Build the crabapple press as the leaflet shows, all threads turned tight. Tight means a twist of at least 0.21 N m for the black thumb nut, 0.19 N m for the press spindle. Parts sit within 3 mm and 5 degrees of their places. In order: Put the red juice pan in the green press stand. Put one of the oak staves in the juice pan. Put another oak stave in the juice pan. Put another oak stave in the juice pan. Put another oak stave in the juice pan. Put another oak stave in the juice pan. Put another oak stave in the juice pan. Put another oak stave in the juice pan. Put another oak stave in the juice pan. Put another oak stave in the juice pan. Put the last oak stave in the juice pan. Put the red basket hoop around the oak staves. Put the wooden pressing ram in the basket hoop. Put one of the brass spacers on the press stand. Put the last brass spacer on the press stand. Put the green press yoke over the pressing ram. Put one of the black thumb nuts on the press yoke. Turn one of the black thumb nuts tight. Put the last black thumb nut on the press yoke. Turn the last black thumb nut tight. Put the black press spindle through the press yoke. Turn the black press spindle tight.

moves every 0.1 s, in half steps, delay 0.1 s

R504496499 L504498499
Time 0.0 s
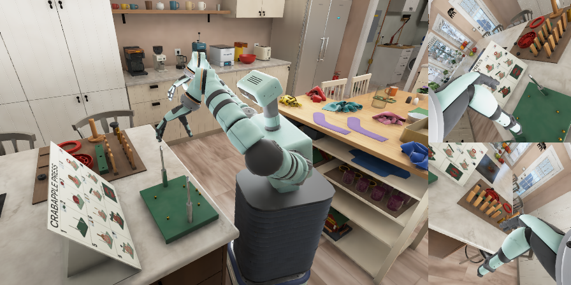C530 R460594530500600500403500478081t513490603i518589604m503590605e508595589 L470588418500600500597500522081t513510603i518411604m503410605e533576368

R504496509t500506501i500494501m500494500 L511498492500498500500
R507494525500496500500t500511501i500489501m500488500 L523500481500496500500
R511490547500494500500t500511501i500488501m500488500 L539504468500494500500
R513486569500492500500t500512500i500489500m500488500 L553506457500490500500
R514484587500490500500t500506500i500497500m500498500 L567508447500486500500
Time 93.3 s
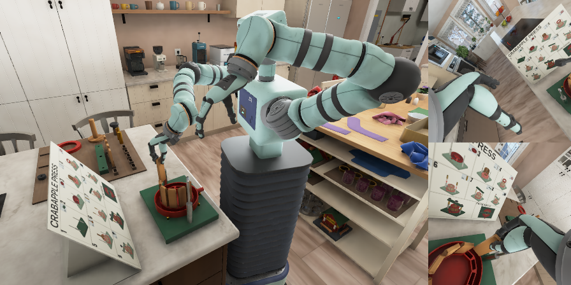C530 R455613416500600496405501530004t513531606i519549606m502547605e477553485 L503555368500600500578500562081t513510603i518411604m503410605e592529371

R503550504
R504526501
R504508501
hold
hold
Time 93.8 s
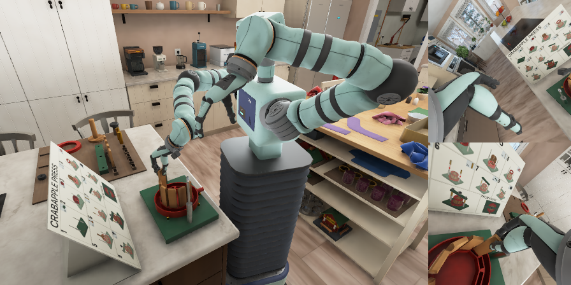C530 R455623416499600497405501531004t513531606i519549606m502547605e476561483 L503555368500600500578500562081t513510603i518411604m503410605e592530371

hold
hold
R501496504
R501496504
R501496504
hold
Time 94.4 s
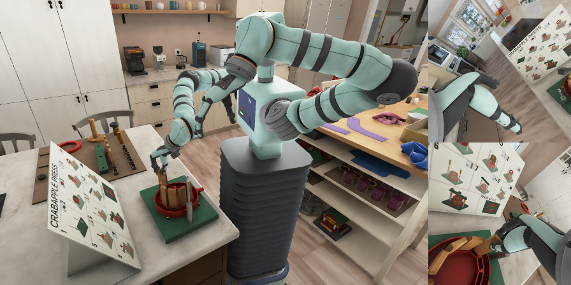C530 R455623416499600497405500531004t513531606i519549606m502547605e476561483 L503555368500600500578500562081t513510603i518411604m503410605e592530371

hold
R503500504500494500500
R503502504500490502500
R505504503498486502500
R505506503498486502500
R503514504
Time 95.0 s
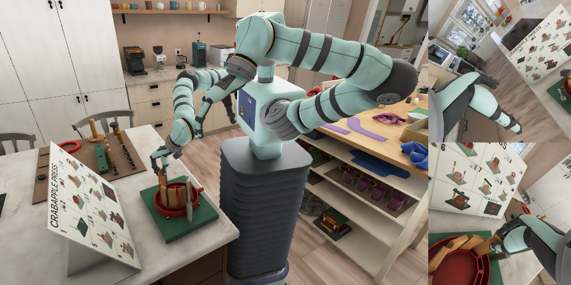C530 R455624416499600497403500526004t513531606i519549606m502547605e475561485 L503555368500600500578500562081t513510603i518411604m503410605e592530371

R503522504500498500500
R502526502
R502522502
R503512504
hold
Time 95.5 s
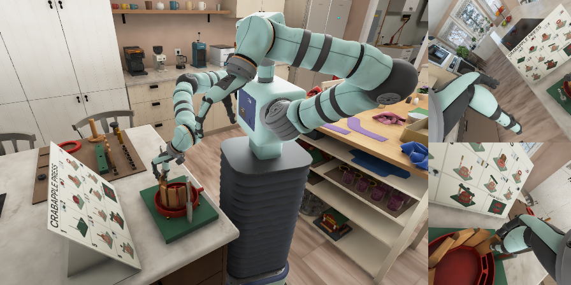C530 R455631416498600496402499521004t513531606i519549606m502547605e474565485 L503555368500600500578500562081t513510603i518411604m503410605e592530371

hold
hold
Rt497493500i500505501m500504500
Rt498493499i500505500m500506499
Rt499495499i500505500
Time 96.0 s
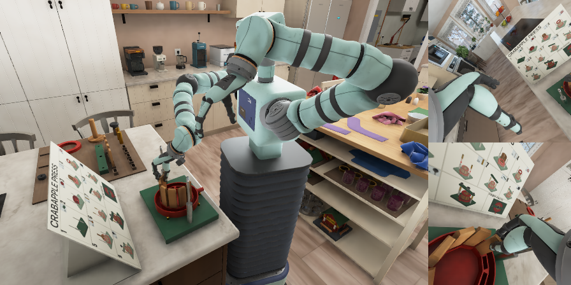C530 R456631416498600496402499521008t513529606i519551607m502548605e474565485 L503555368500600500578500562081t513510603i518411604m503410605e592530371

Rt499493499i500505500m500506499
Rt498495500i500503500m500504501
Rt498498499i499502499m501502501
Ri499501499
hold
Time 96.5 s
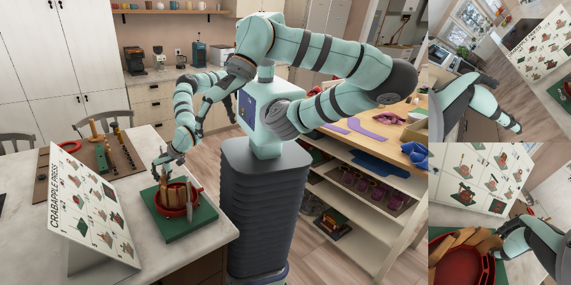C530 R456631416498600496402499521021t510522604i518556606m503555605e474565485 L503555368500600500578500562081t513510603i518411604m503410605e592530371

Rt500501500
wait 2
R500480502t503499500m500502500
R500460502500498500500
R493440507500492500500
R480430514502484500500
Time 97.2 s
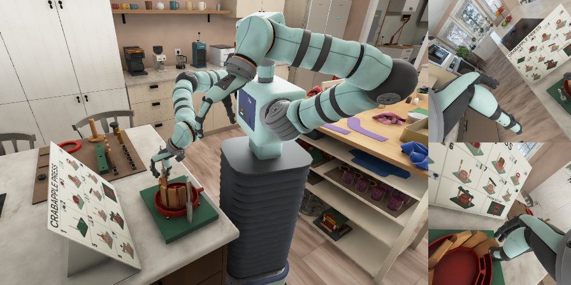C530 R455626416498600496402499519021t512523604i518557606m503556605e474563485 L503555368500600500578500562081t513510603i518411604m503410605e592530371

R452438525502478500500
R423456537500476500500
R410478543500480500500
R407492546500482500500
R407500548500482500500
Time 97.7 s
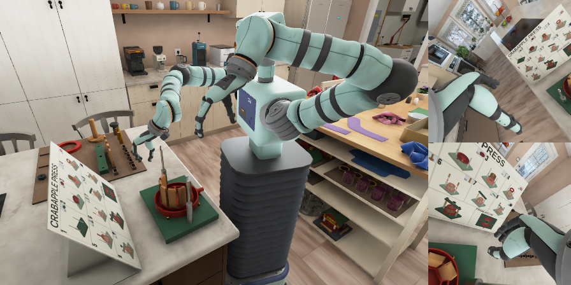C530 R437614424499600497400499500022t513522604i518557606m503557605e465558499 L503555368500600500578500562081t513510603i518411604m503410605e592530371

R410502551502480502500
R413502557502480502500
R416502563500480500500
R421504568500480500500
R424504573500480502500
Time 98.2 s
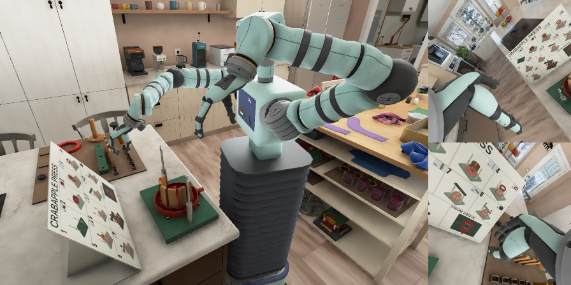C530 R412616439500600498402500481022t513522604i518557606m503557605e457564515 L503555368500600501578500562081t513510603i518411604m503410605e593531371

R429504578500480502500
R434504582500480500500
R436510583500482500500
R440518582502482502500e499520549
R447534573502478502500e501526536
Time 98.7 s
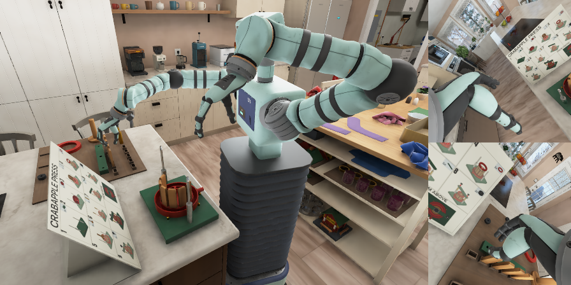C530 R395618458500600499406500465022t513522604i518557606m503557605e454570532 L503555368500600501578500562081t513510603i518411604m503410605e593531371

R457548561500476500500
R474560537500480500500
R489560516500488502500
R499550506
R504534501500498500500
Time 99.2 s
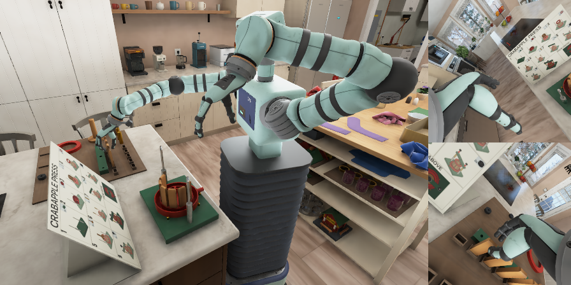C530 R385633471500600500414500449022t513522604i518557606m503557605e454580538 L503555368500600500578500562081t513510603i518411604m503410605e593530371

R504516501
hold
R502498502
hold
Rt500505501i500494500m500494501
Rt500509501i501493500m500493500
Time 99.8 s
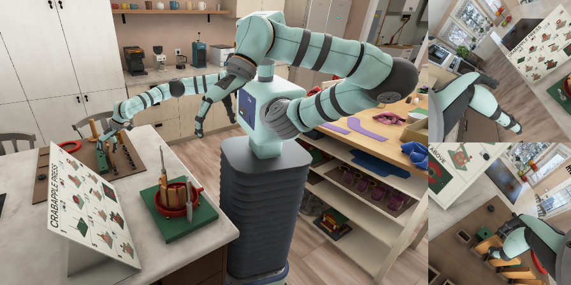C530 R385637471500600500414500449022t513522604i518557606m503557605e455583537 L503555368500600500578500562081t513510603i518411604m503410605e593530371

Rt501510500i501493499m500493499
Rt501511499i500491498m500491498
Rt501508498i499491497m500492497
Rt501512496i499491497m501492497
Rt501516495i499491497m501492497
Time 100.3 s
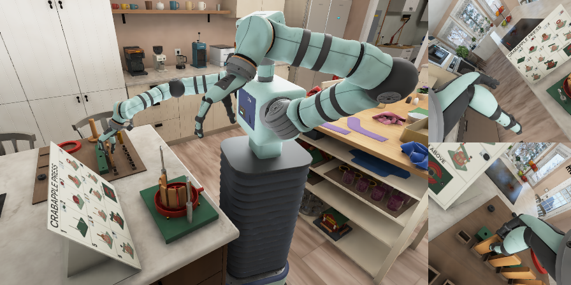C530 R385637471500600500414500449006t513529605i518548605m503547604e455583537 L503555368500600500578500562081t513510603i518411604m503410605e593530371

Rt501519494i499490497m501492497
Rt501519493i499490496
Rt500520492i499489495
Rt500521492
hold
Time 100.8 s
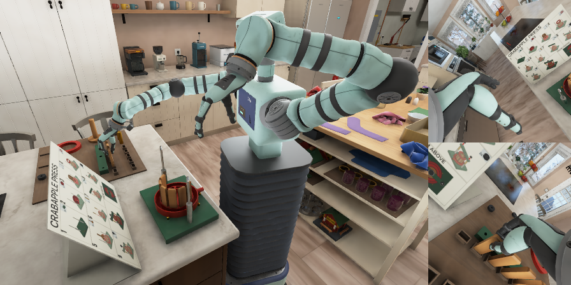C530 R385637471500600500414500449004t513531605i518548605m504547605e455583537 L503555368500600500578500562081t513510603i518411604m503410605e593530371

hold
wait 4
R504480501
R504460501
R509440496500502500500
R522426486500504500500
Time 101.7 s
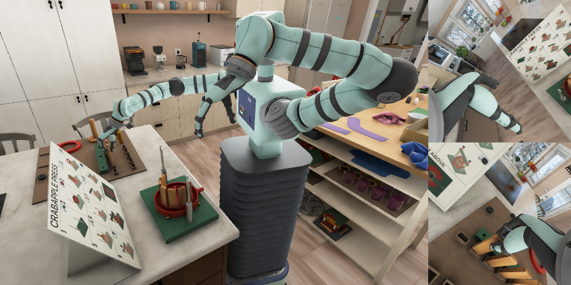C530 R385633471500600500414500449004t513531605i517548605m504547605e455581538 L503555368500600500578500562081t513510603i518411604m503410605e593530371

R539424470500506500500
R555428455500506500500e498448488
R565438445500506498500
R570446440498506498500
R574452437
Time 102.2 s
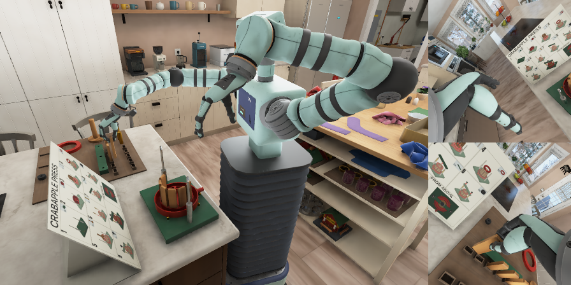C530 R396615461500600500412500453004t513531605i517548605m504547605e454568537 L503555368500600500578500563081t513510603i518411604m503410605e593530371

R576456437500504498500
R576462441500504498500
R580466440500504500500
R583468444500506500500
R586470447498506498500
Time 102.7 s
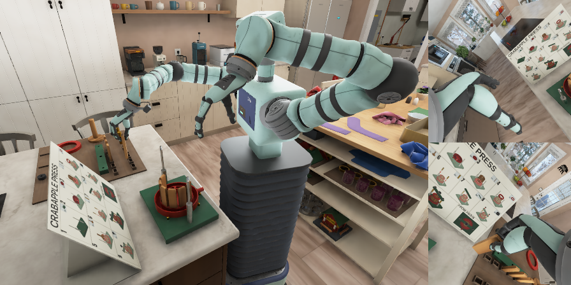C530 R417604443500600499410500457004t513531605i517548605m504547605e456559527 L503555368500600500578500562081t513510603i518411604m503410605e593530371

R590474450498504498500
R593480452500504500500
R593484456500506498500
R596488460
R599492463498504500500
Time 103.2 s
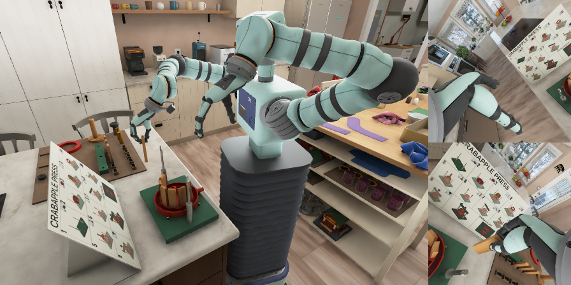C530 R441599429500600498408500462004t513531605i517548605m504547605e460550514 L503555368500600500578500563081t513510603i518411604m503410605e593530371

R600496467500504500500
R600500469500504498500
R600502469500504498500
R598512469498506498500
R591524473498506500500
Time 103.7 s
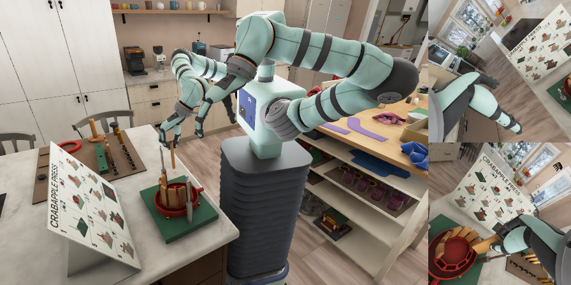C530 R468599419501600498406500465004t513531605i517548605m504547605e470542500 L503555368500600500578500563081t513510603i518411604m503410605e592530371

R556548485500504500500
R522570496
R503578504
R501574504
R501556504
